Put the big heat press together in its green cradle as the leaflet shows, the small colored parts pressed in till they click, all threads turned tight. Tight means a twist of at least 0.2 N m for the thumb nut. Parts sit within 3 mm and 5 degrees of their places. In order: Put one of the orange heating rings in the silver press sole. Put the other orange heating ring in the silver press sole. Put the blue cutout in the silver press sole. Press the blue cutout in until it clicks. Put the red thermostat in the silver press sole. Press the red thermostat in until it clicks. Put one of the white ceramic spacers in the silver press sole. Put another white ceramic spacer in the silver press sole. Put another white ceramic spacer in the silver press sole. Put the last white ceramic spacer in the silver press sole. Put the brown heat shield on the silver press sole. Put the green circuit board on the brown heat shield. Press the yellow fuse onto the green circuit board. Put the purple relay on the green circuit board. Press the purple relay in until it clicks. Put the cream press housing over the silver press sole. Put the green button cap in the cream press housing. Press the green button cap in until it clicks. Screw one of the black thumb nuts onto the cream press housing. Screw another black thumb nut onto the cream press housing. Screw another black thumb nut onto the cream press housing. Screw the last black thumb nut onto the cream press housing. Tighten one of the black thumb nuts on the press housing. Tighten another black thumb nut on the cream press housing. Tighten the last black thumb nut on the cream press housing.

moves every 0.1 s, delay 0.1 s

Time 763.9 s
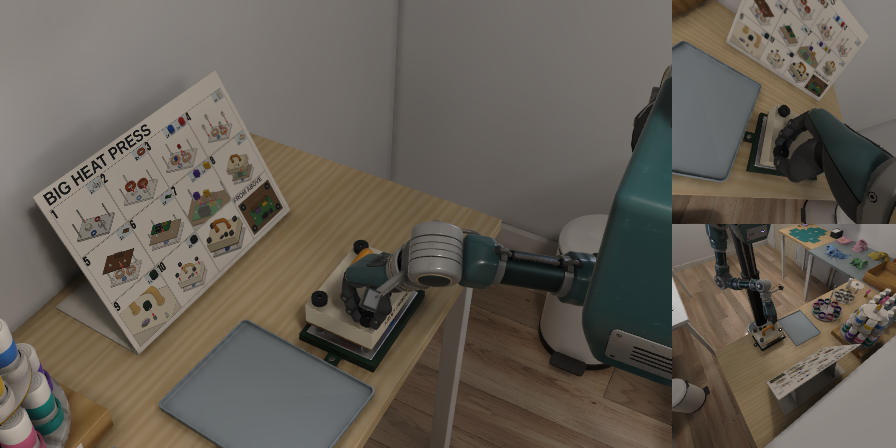C542 R510735457500600500436501577015t514532624i524560624m508565625r490543556l478542551e607700439

R501499499m497480490
hold
hold
Rm500481491
Rt509529487i498488496m501484493
Rt504514495i499494498m501493497
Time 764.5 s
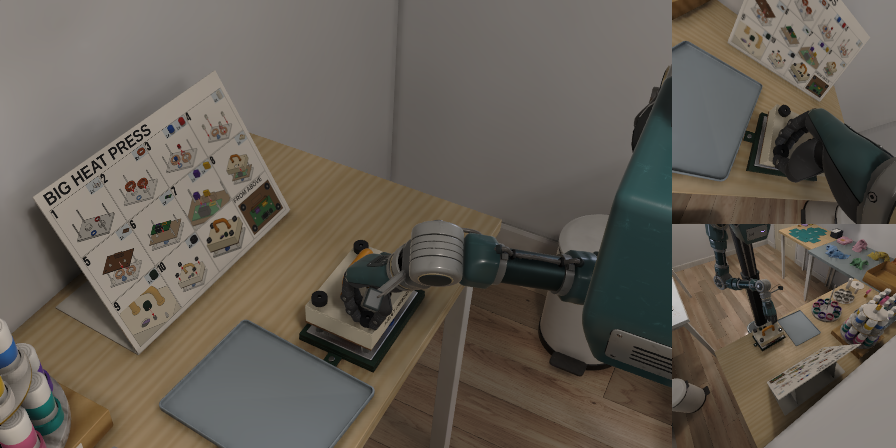C542 R510735457500600500431501572015t516533624i524561625m505565625r490543556l478542551e609699441

Rt499500500i499500500m499500500
R500498498t500499500i499501500m499501500
Rt501499500i500502500m499501500
Rt501499500i500502500m500502500
Rt501497500i500503500m500503500
R500495499t500489500i500511500m501509500r500499502l500498504
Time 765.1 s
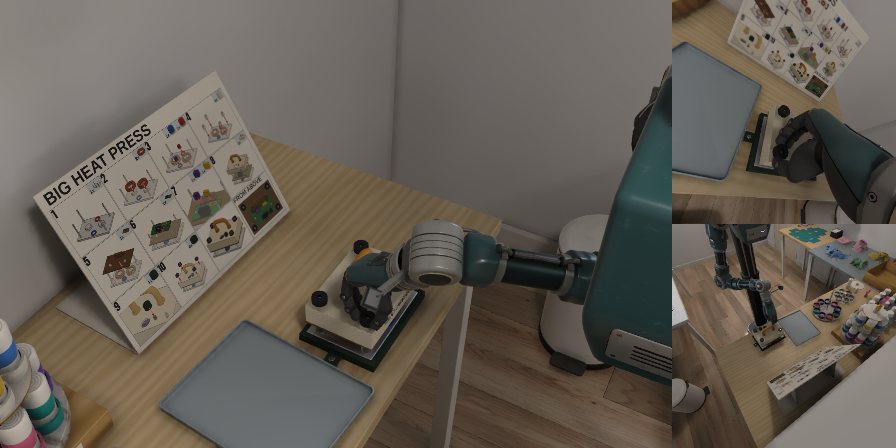C542 R510734457500600500431501572021t515530624i524563625m504567625r490543556l478542551e609699441

R500489499r500498506l500499503
R500476499m502504500r500499504l501498505
R501463498t500498500l501499502
R501451498r500500502l500500502
R501445498l500500502
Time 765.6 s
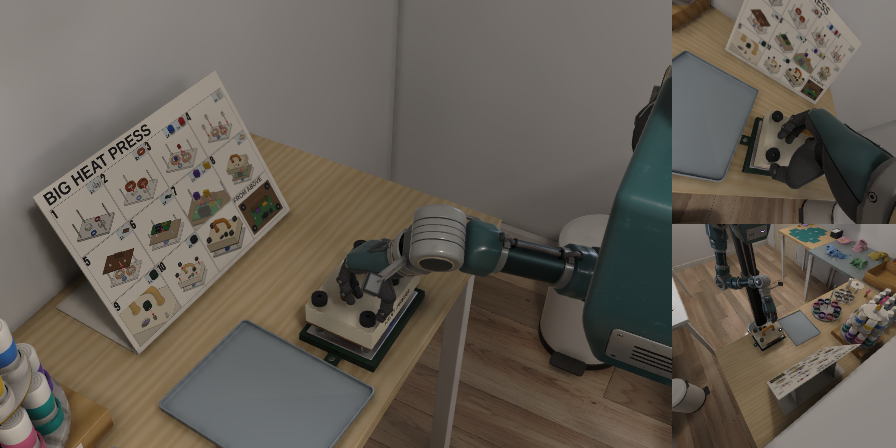C542 R510723457500600500431500572040t515519624i524574625m506575625r490541561l478540555e605700442

R500445498r500500502
R500450498r500500502
R501461498r500500502l501500502
R501473499r500500502e482498508
R501486499e490498506
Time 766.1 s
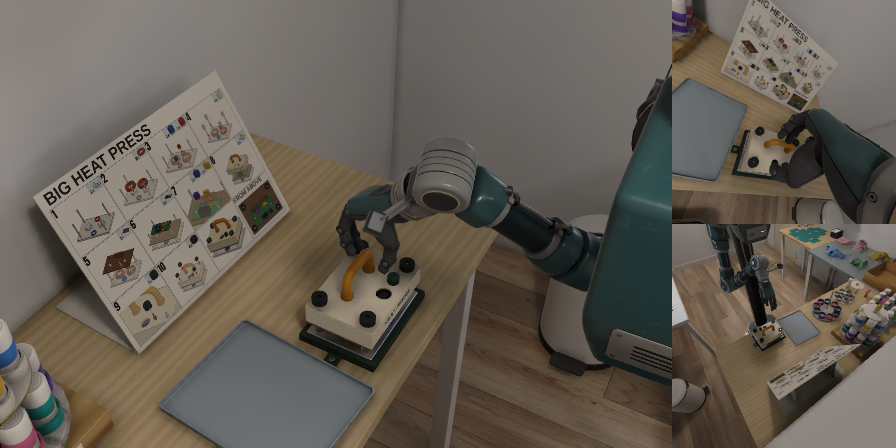C542 R510699457500600499431500572040t515519624i524574625m506575625r490541564l478539558e592700445

Rr500499501l500500501e496499504
hold
R500500498
hold
hold
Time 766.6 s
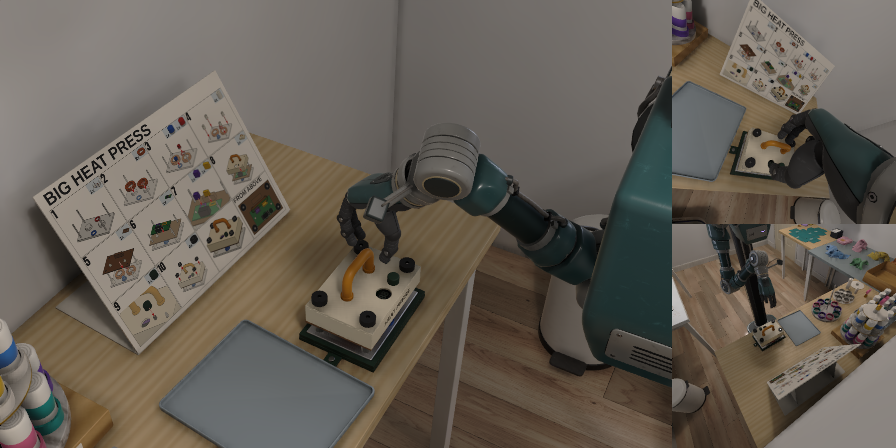C542 R510697457500600499431501572040t515519624i524574625m506575625r490540566l478539559e591699446

hold
hold
hold
hold
hold
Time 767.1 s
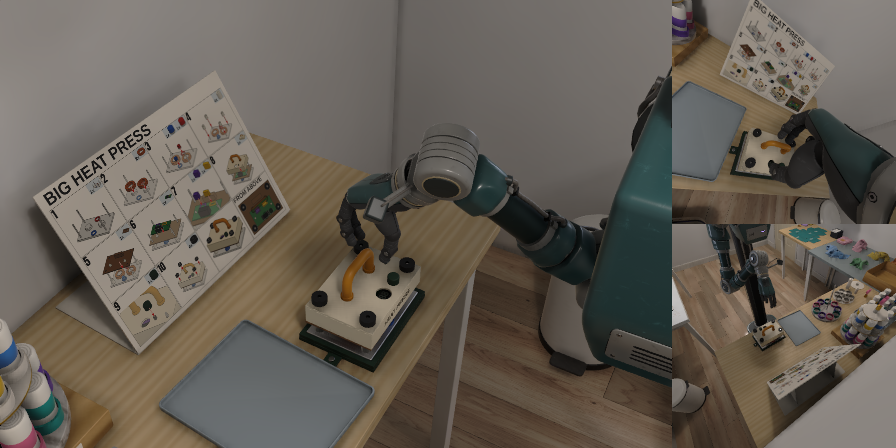C542 R510697457500600499431501572040t515519624i524574625m506575625r490540566l478539559e591699446

done
